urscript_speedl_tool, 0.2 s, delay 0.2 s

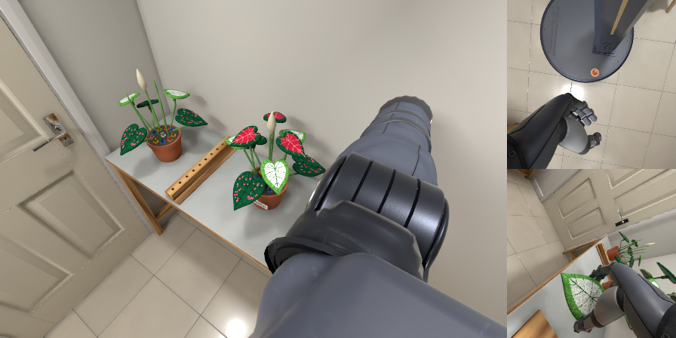R 114 680 278, 8 90 43, -95 -6 31, 80, tips 15 -3 125, 23 93 126, 6 93 125, -10 42 58, -22 42 52. L -51 1042 -416, 22 59 -78, 9 -80 -59, 21, tips 15 -29 124, 21 -64 125, 4 -65 125, -12 -65 122, -28 -67 109. Base. Head -56 49. Camera 1636, 0 75 66, 100 0 0

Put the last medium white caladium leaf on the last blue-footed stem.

speedl(in_tool([-0.002, 0.247, -0.012, -0.02, 0.00, -0.10]), a=5) # right
rq_move(81) # right
set_thumb([0.000, 0.000, 0.000]) # right
set_index([0.000, 0.000, 0.000]) # right
set_middle([0.000, 0.000, 0.000]) # right
set_ring([0.000, 0.000, 0.000]) # right
set_little([0.000, 0.000, 0.000]) # right
speedl(in_tool([0.000, 0.000, 0.000, 0.00, 0.00, 0.00]), a=5) # left
rq_move(199) # left
set_thumb([0.000, 0.000, 0.000]) # left
set_index([0.000, 0.000, 0.000]) # left
set_middle([0.000, 0.000, 0.000]) # left
set_ring([0.000, 0.000, 0.000]) # left
set_little([0.000, 0.000, 0.000]) # left
set_base([0.000, 0.000, 0.00])
set_head([0.00, 0.00])
